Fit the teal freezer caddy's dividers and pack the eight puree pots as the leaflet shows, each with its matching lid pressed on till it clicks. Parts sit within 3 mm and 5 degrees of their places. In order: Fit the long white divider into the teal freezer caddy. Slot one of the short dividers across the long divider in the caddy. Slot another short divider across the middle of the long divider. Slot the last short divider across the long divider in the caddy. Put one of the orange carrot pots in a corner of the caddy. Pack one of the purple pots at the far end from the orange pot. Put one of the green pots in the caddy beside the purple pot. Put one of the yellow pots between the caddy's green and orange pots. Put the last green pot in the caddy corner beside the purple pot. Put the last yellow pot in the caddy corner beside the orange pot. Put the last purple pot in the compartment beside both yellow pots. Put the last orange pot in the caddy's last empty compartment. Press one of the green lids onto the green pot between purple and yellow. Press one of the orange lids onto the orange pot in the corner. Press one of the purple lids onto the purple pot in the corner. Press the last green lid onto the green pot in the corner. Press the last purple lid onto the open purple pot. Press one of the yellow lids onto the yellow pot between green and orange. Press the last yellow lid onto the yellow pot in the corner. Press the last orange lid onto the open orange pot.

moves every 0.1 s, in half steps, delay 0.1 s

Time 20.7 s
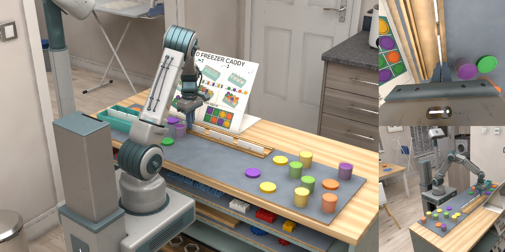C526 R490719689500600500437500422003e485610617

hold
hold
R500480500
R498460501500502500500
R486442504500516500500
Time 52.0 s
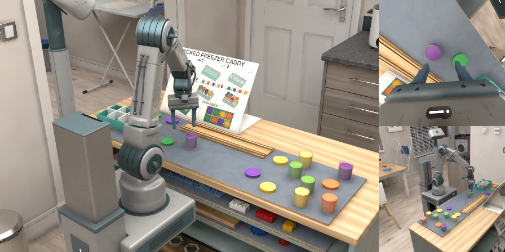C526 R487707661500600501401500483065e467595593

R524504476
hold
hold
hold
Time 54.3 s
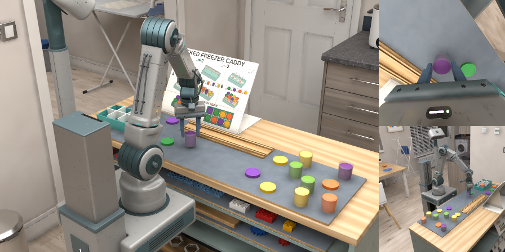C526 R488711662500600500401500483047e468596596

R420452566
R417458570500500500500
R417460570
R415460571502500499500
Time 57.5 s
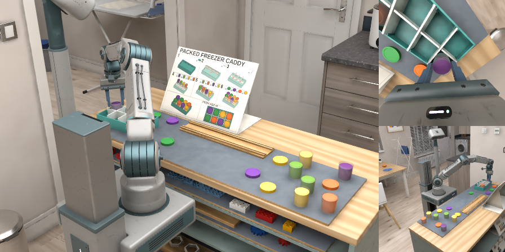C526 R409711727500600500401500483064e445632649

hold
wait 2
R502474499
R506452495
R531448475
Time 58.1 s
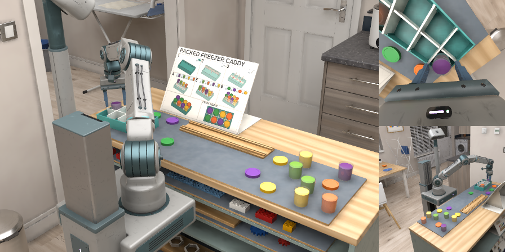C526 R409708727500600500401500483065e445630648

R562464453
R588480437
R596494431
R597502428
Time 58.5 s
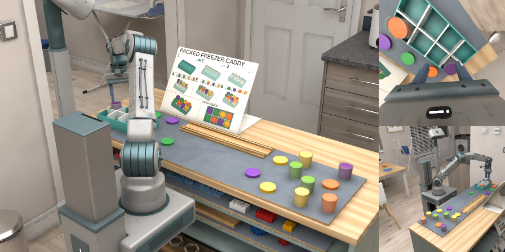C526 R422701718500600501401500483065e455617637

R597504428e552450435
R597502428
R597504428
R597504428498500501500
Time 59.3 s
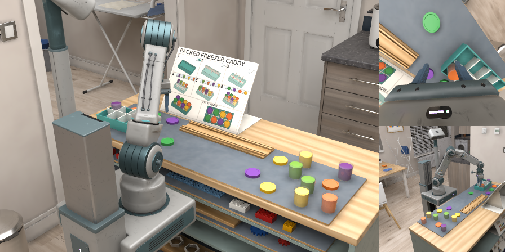C526 R462703688500600501402500483065e469601609

R597504428
R597504428
R595504429
R595504429
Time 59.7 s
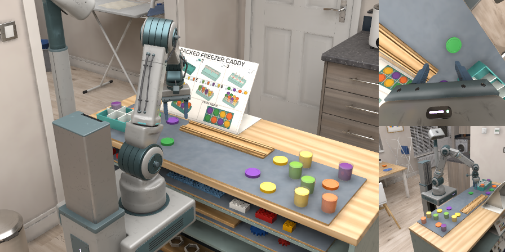C526 R481704674500600501402500483065e470597599

R595504429
R595504429498500501500
R595504429
R598504430
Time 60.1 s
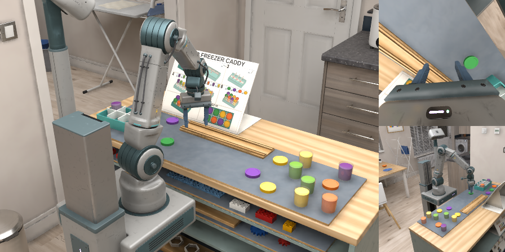C526 R501705659500600500402500483065e472596592

R596502431500500500500
R595504429
R597504428
R597504428
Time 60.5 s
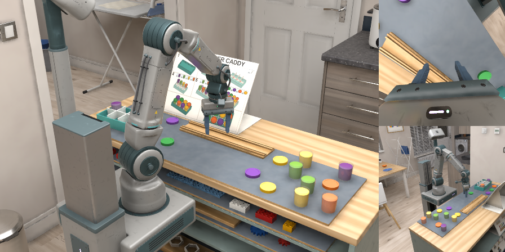C526 R521705645500600500402500483065e476596588

R598504430
R596504431
R596504431500500500500
R595504429
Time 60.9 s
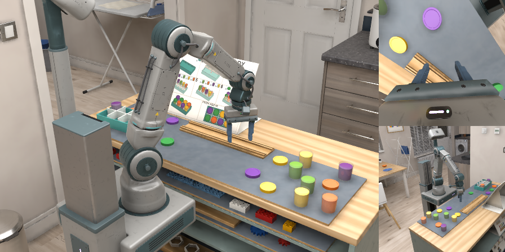C526 R541706630500600500402500483065e484598586

R597504428e553518481
R598504430
R598504430
R596504431
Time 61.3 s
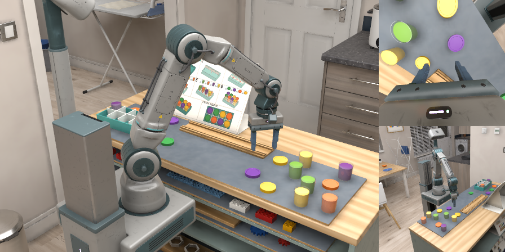C526 R561707615499600500402499482065e495602582

R591504433
R575504442
R556502458
R528500479
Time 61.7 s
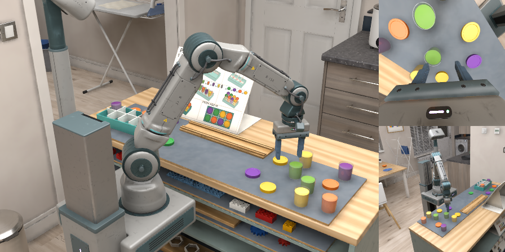C526 R578708602500600500402500483065e504607579

R510500493
hold
R501500502
hold
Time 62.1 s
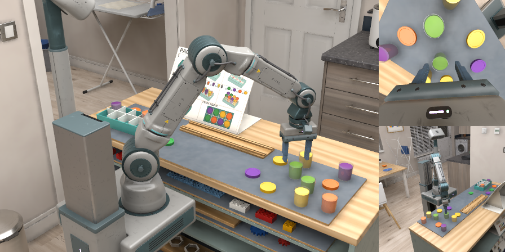C526 R580708601500600500402500483065e505608579

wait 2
R505516506
R508532512
R507542510
R502536504
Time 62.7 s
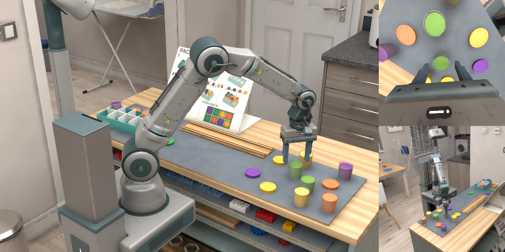C526 R581712602500600500402500483065e508610580

R499522498
hold
hold
R500500500500500500469
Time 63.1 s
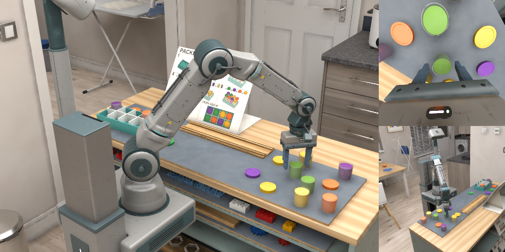C526 R581716602500600500402500483065e509611580

hold
hold
hold
hold
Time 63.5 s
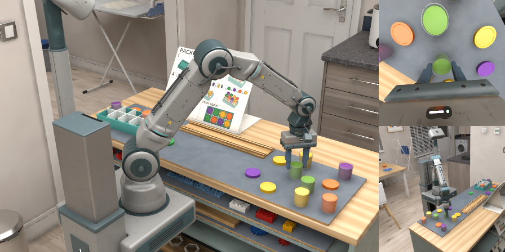C526 R581716602500600500402500483047e509611580

hold
R500492500
R495482502
R470468522
R440462542
R415466560
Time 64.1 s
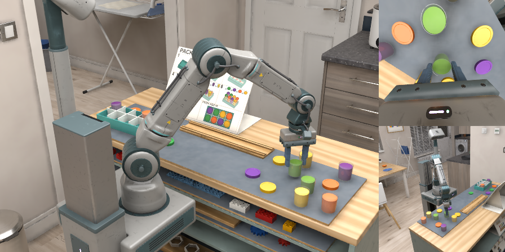C526 R578712605500600500402500483047e504607581

R405478566
R404484569
R404486569
R404484569
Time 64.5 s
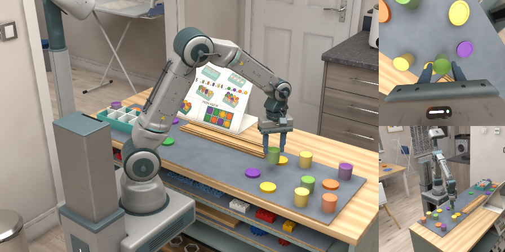C526 R559707619500600500402500483047e491601584

R404486569
R404486569
R404486569
R404484569500500500500
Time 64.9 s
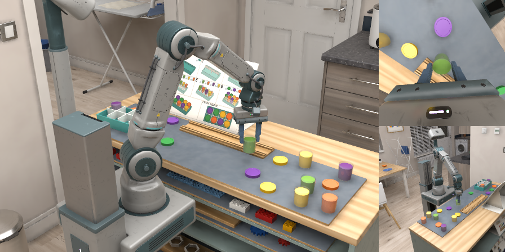C526 R539705633500600500402500483047e480597587

R406484568
R406486568
R404486569
R404486569
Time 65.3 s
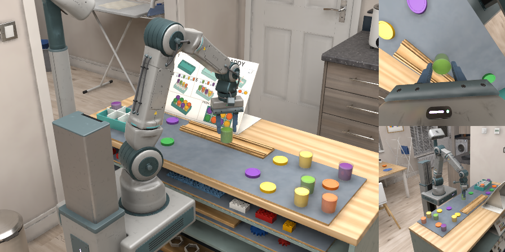C526 R519702647500600500401500483047e473596589

R404486569
R406486568
R406486568500500500500
R404486569
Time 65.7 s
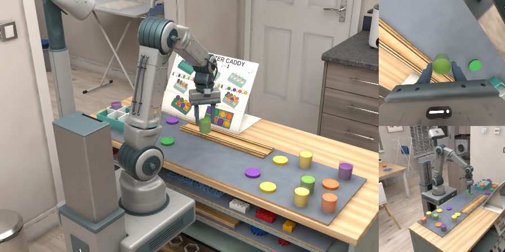C526 R500699661500600500401500483047e469596592

R405486571
R405484571
R404484569
R404486569
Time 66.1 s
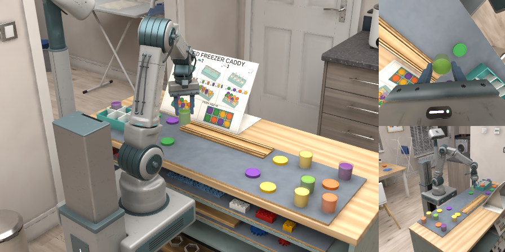C526 R480696676500600500401500483047e468597599

R406486568
R406488570
R404490569502500499500
R402494570
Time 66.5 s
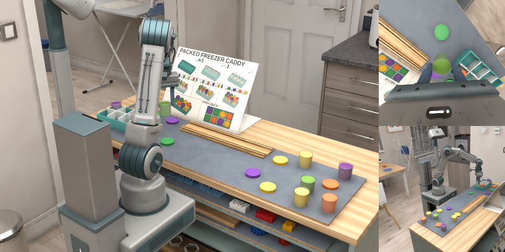C526 R460693690500600500401500483047e467601611

R402496570
R405498571e482538574
R405502571e476544574
R404506569e467548574
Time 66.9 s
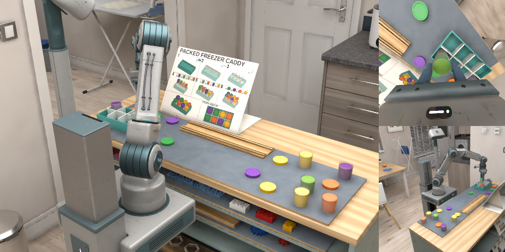C526 R440692705500600500401500483047e462609625

R407508566e459552571
R423508554e462546558
R445508540
R472504521
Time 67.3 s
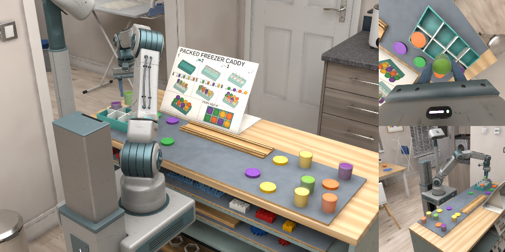C526 R423694717500600499401500483047e455618638

hold
hold
hold
hold
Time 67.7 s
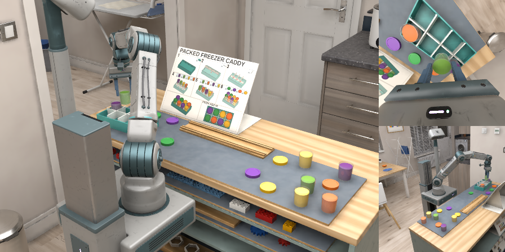C526 R421695719499600500401499483047e454619639

R500528500
R501556502
R501572502
R500564500
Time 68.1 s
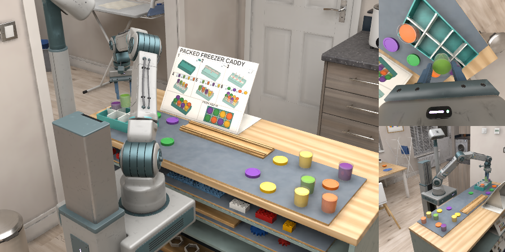C526 R421702719500600500401500483047e455621641

R501544497
R502524499
R501510502
R500506500499500498518
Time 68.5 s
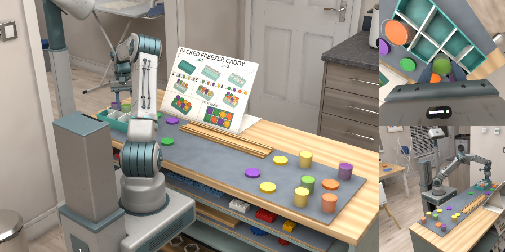C526 R421710719499600500401499483047e455623642

hold
hold
hold
hold
hold
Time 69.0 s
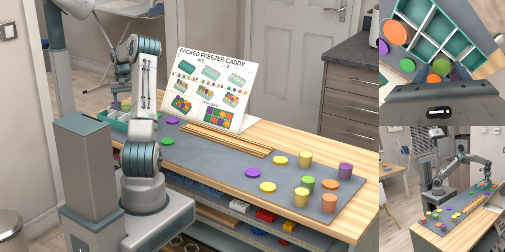C526 R421711719500600500401500483065e454623643

R500474500
R506452495
R535448480
R568464461
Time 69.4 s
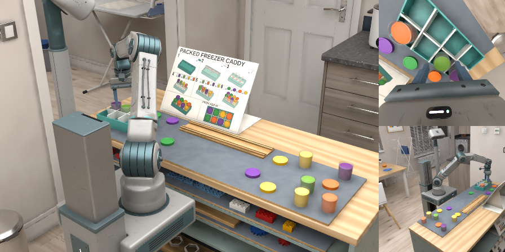C526 R423704718500600500402500483065e455620639

R591482449501500502500
R598494441
R602502439
R605504440
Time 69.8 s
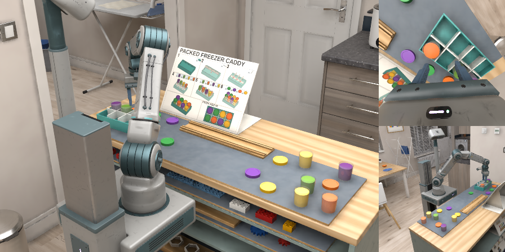C526 R443702706500600501401500483065e464610627

R605504440
R602504439
R602504439e534478448
R602504439
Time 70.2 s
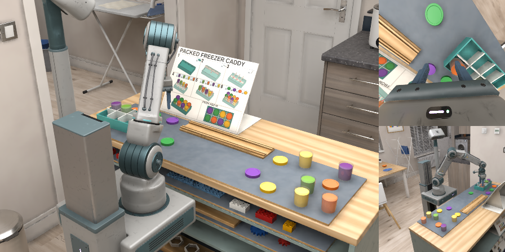C526 R464703694500600501402500483065e471604615

R605504440
R603504441498500501500
R603504441
R603504441
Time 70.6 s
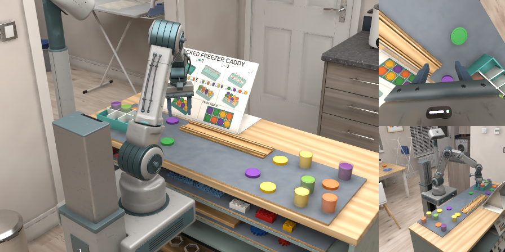C526 R485703682500600500402500483065e476601605

R602504439
R603504441
R603504441
R603504441
